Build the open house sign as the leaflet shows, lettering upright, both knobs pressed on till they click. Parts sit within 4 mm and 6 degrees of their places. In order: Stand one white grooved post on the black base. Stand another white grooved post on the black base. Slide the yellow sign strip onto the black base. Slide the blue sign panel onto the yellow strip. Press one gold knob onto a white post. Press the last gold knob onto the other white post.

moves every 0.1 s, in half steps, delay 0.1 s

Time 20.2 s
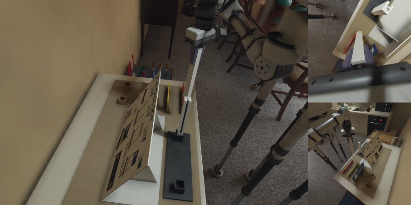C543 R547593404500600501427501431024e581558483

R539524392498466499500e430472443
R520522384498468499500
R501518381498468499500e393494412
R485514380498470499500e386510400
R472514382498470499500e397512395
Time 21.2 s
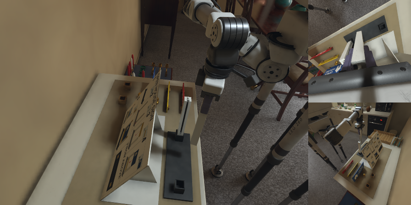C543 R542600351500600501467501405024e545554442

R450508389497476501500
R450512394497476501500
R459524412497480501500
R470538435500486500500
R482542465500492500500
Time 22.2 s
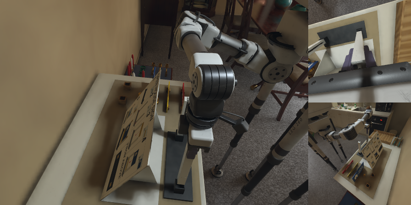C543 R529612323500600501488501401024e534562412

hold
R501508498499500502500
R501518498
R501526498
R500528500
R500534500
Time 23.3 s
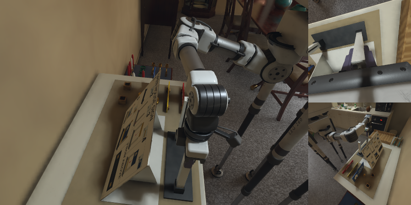C543 R529625323500600500488500401024e532568412

hold
hold
R500500500
hold
hold
hold
R500500500500500500522
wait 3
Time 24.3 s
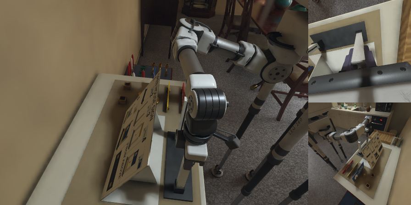C543 R529626323500600500488500401024e532568412

hold
hold
hold
hold
R500492500
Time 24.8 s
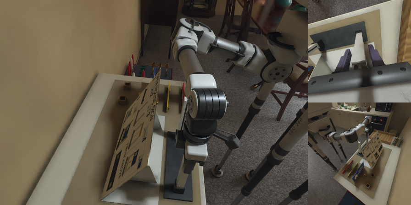C543 R529626323500600500488500401046e532568412

R500474500
R500448500
R502420501
R502406508500502500486
R505408529500510500500
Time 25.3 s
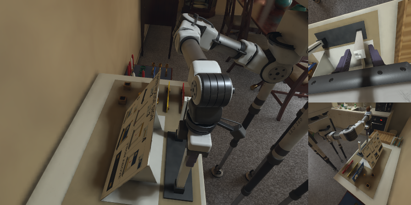C543 R530614323500600500488500401046e534564412

R506428557500520500500
R510460588500530500500
R513488606500538500500
R513500613501540498500
R513502613501540498500
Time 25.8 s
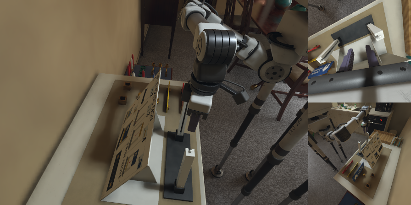C543 R532602344499600500463500407032e540556433

R513504613501540498500
R512506615501542498500
R512506615501542498500
R510506614500540500500
R510510614501540498500
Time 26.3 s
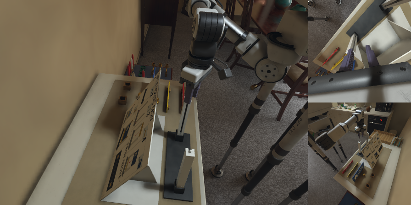C543 R535603372500600500433500426032e554556460

R508512613501540498500e583506589
R506514611501540498500e587510583
R504516612500540500500
R504520612500540500500
R501524613503540499500
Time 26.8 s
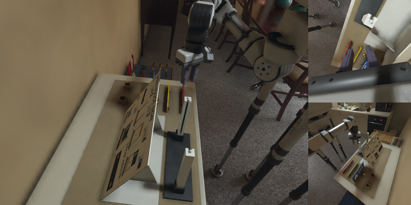C543 R536606398500600499413500450032e571559477

R498530610503540499500
R494536608501540498500
R489546605500538500500
R484556599500536500500
R479568591502532501500
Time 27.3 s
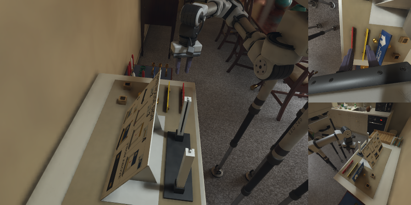C543 R535617427500600500401500485032e596569492

R474576584502530501500
R475584575502528501500
R479592565500524500500
R483598551500518500500
R489596536500514500500
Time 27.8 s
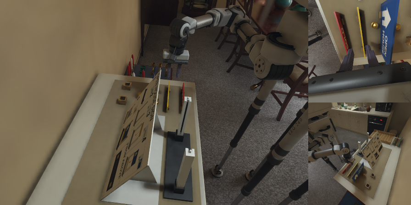C543 R530639445501600500400501507032e604581496

R493582522502508501500
R497568512502504501500
R500550504
R499536502
R500524500
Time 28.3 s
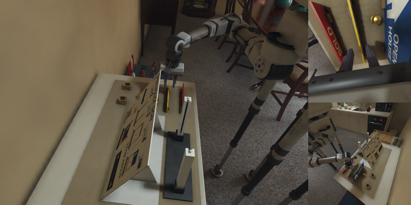C543 R529654448501600500401501511032e604587497

R500516500
hold
hold
hold
R498514499
R498530499500502500500
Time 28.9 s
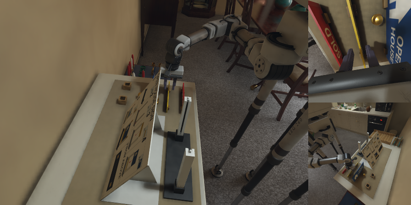C543 R529657448500600501401500511032e604589497

R498544499
R500546500
R500540500
R500530500
R500516500
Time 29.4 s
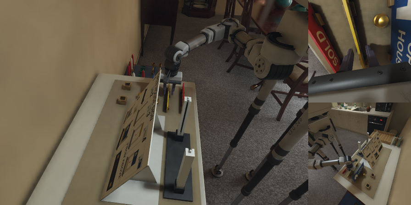C543 R529667448501600501401501512032e603594497

hold
R500500500
R500500500499500502468
hold
R500500500500500500500
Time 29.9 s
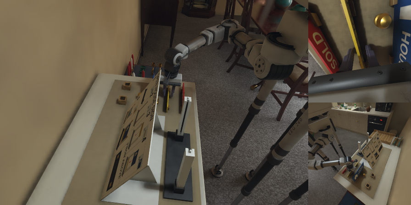C543 R529668448500600500401500512032e603595497

hold
hold
hold
hold
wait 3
R500476500
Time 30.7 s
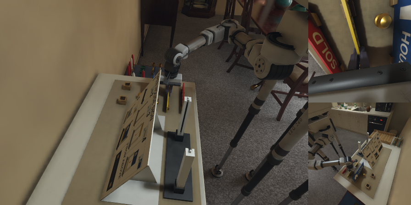C543 R529668448500600500401500512004e603595497

R500448500
R500416500
R500400500
R501388498
R501386498
